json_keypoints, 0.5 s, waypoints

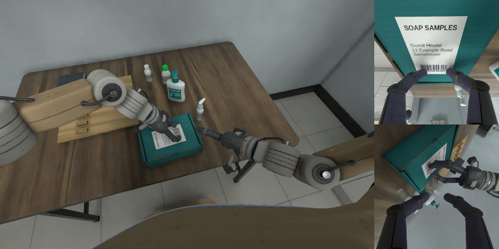R 345 -135 154, 72 56 -41, -3 62 79, 27, tips 0 -22 146, 0 21 147. L 411 -57 81, 5 -47 -88, 99 10 0, 36, tips 0 26 146, 0 -26 146. Base. Head -14 57. Camera 86 -19 632, 52 -13 -84, -25 -97 0
{"right": {"points": [258.8, -202.0, 203.7, 345.7, -149.7, 135.4, 344.5, -120.5, 172.6], "thumb": [0.0, -22.4, 145.9], "index": [0.0, 21.5, 146.7]}, "left": {"points": [405.4, -0.9, 186.5, 439.0, -54.4, 80.8, 383.5, -60.0, 80.7], "thumb": [0.0, 26.2, 145.7], "index": [0.0, -26.2, 146.3]}, "base": [0.0, 0.0, 0.000], "head": [-0.248, 0.999]}

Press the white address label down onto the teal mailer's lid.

{"right": {"points": [259.2, -202.5, 203.4, 346.0, -150.3, 134.9, 344.8, -120.9, 172.3], "thumb": [0.0, -22.0, 146.1], "index": [0.0, 21.6, 146.7]}, "left": {"points": [404.8, 5.7, 203.8, 438.7, -47.5, 97.8, 381.7, -53.2, 97.9], "thumb": [0.0, 26.8, 146.1], "index": [0.0, -26.7, 147.1]}}
